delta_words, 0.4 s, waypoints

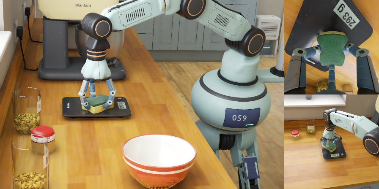R -121 550 1428, 0 100 1, 32 1 -95, 50, tips 0 -32 146, 29 17 147, -28 17 146. Camera 590, 2 34 94, 100 -5 0

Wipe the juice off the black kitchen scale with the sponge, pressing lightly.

R left 38 down 1 away 33 tipaway 0 close 15t500505499i492495498m507495498
